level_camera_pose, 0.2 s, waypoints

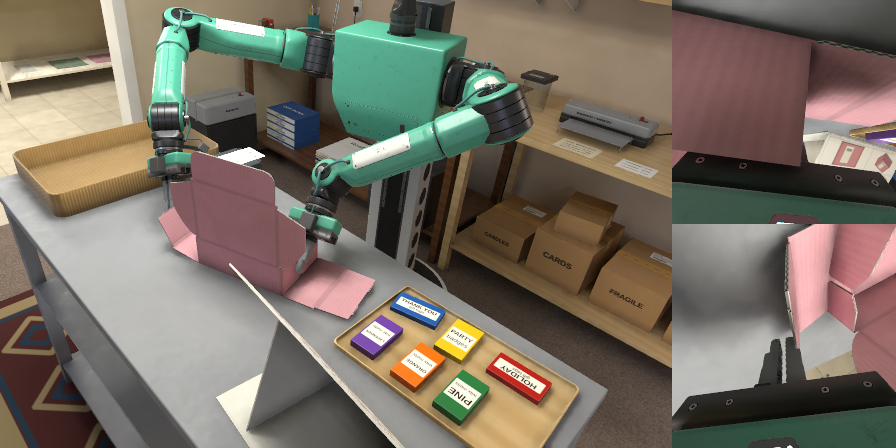R -348 633 1012, 12 82 -56, 80 -41 -44, 6. L -44 666 848, -32 70 -63, 89 -1 -46, 2. Base. Camera 1528, 3 55 84, 100 -6 0
R413658503512582444580459456006 L489667462468570437589499454002 B500500500

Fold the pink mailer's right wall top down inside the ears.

R417651500501585447584470454034 L489667462467571437589499454000
